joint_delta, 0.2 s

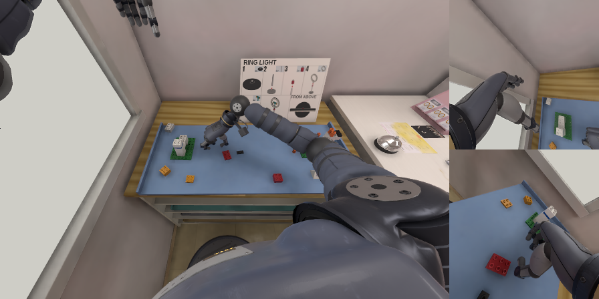R joints 41 41 -43 97 81 -76 -45, 505 -153 899, 0 -1 -100, 15 99 -1, 27, tips 16 18 106, 16 76 108, 6 44 74, -10 40 66, -22 39 59. L joints 115 -7 -76 41 67 -96 55, 650 -45 1311, 0 0 -100, -98 -18 0, 96, tips 15 12 123, 21 -106 124, 4 -106 125, -13 -107 122, -28 -104 102. Torso joints 726. Head -24 53. Camera 118 -30 1429, 55 -24 -80, -40 -92 0

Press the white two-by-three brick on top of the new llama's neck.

R474527507520517513485501t499500501i500500499m500500500l500500500 L501499500498500500499500
